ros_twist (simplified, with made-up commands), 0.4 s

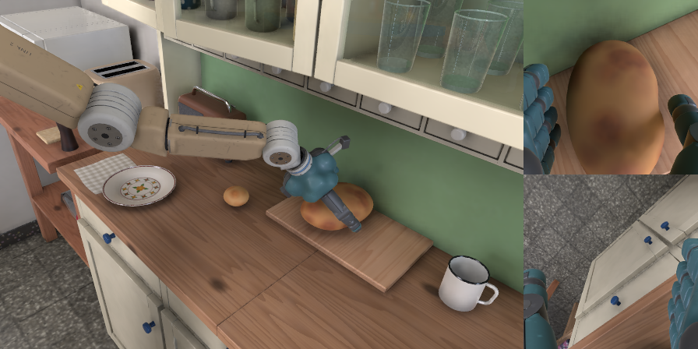R 662 -242 107, 0 0 -100, 0 100 0, 156, tips 0 -96 181, 43 93 184, 14 93 184, -14 93 184, -43 93 184. L 780 435 77, 56 34 -75, 38 -92 -14, 142, tips 0 86 181, 43 -82 184, 14 -82 184, -14 -82 184, -43 -82 184. Camera 584 -384 676, 2 84 -55, 100 0 3

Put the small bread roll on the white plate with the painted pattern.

right_twist: {linear: {x: 0.000, y: 0.000, z: 0.000}, angular: {x: 0.00, y: 0.00, z: 0.00}}
right_gripper: {position: 0.156}
right_thumb: {thumb_x: 0.000, thumb_y: 0.000, thumb_z: 0.000}
right_index: {index_x: 0.000, index_y: 0.000, index_z: 0.000}
right_middle: {middle_x: 0.000, middle_y: 0.000, middle_z: 0.000}
right_ring: {ring_x: 0.000, ring_y: 0.000, ring_z: 0.000}
right_little: {little_x: 0.000, little_y: 0.000, little_z: 0.000}
left_twist: {linear: {x: -0.045, y: -0.019, z: 0.100}, angular: {x: 0.04, y: -0.07, z: -0.01}}
left_gripper: {position: 0.146}
left_thumb: {thumb_x: 0.000, thumb_y: 0.000, thumb_z: 0.000}
left_index: {index_x: 0.000, index_y: 0.000, index_z: 0.000}
left_middle: {middle_x: 0.000, middle_y: 0.000, middle_z: 0.000}
left_ring: {ring_x: 0.000, ring_y: 0.000, ring_z: 0.000}
left_little: {little_x: 0.000, little_y: 0.000, little_z: 0.000}
